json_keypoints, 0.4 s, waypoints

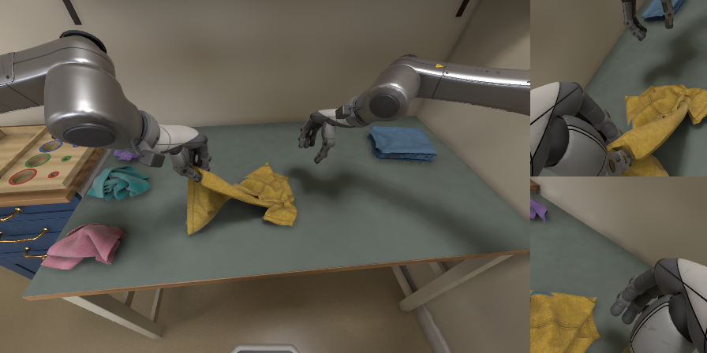R 598 -121 967, -10 26 -96, 93 37 0, 51, tips 13 17 134, 25 84 135, 6 84 135, -11 85 131. L 467 148 1002, 0 0 -100, -86 51 0, 0, tips 19 -51 131, 21 -65 136, 5 -59 135, -12 -55 131. Base. Head 0 46. Camera 136 0 1347, 69 0 -72, 0 -100 0
{"right": {"points": [610.3, -152.3, 1082.0, 565.2, -134.4, 966.7, 630.8, -108.5, 966.7], "thumb": [13.1, 17.4, 134.1], "index": [24.9, 84.1, 135.2], "middle": [6.4, 84.3, 135.4], "ring": [-11.4, 84.8, 131.3]}, "left": {"points": [467.1, 147.7, 1121.9, 458.6, 153.4, 1002.0, 475.8, 143.1, 1001.9], "thumb": [18.8, -50.7, 131.0], "index": [21.3, -65.5, 136.3], "middle": [5.2, -59.3, 134.8], "ring": [-11.5, -55.5, 131.3]}, "base": [0.0, 0.0, 0.000], "head": [0.001, 0.801]}

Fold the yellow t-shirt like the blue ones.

{"right": {"points": [593.8, -171.4, 1096.1, 545.3, -138.0, 985.0, 617.2, -116.7, 985.3], "thumb": [13.2, 16.1, 134.1], "index": [24.9, 85.9, 135.6], "middle": [6.4, 86.3, 135.5], "ring": [-11.4, 85.9, 131.3]}, "left": {"points": [481.2, 131.8, 1190.6, 473.0, 137.7, 1070.6, 489.2, 126.0, 1070.6], "thumb": [21.8, -77.1, 115.6], "index": [21.2, -39.9, 124.8], "middle": [5.5, -49.0, 129.7]}, "base": [-0.1, 0.1, 0.000]}
